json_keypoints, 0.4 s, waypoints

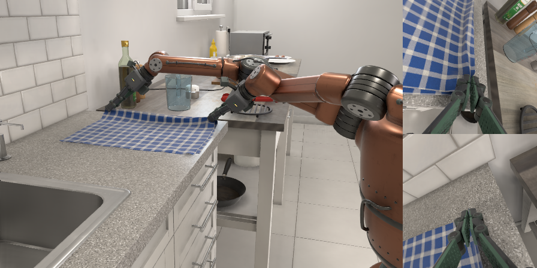R 691 -939 194, 64 -38 -67, -68 -69 -26, 2. L 406 -633 191, 22 -77 -60, -75 -52 40, 3. Camera 1080 489 555, -46 -83 -31, -87 49 0
{"right": {"points": [613.7, -893.6, 274.0, 698.2, -931.4, 196.8, 683.0, -946.8, 191.0]}, "left": {"points": [379.4, -540.4, 263.0, 397.1, -638.7, 195.5, 414.5, -626.6, 186.4]}}

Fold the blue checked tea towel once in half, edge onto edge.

{"right": {"points": [609.3, -898.8, 265.4, 694.9, -935.1, 188.6, 677.6, -952.7, 181.8]}, "left": {"points": [375.6, -544.6, 253.5, 391.4, -643.9, 186.8, 410.1, -631.2, 176.9]}}
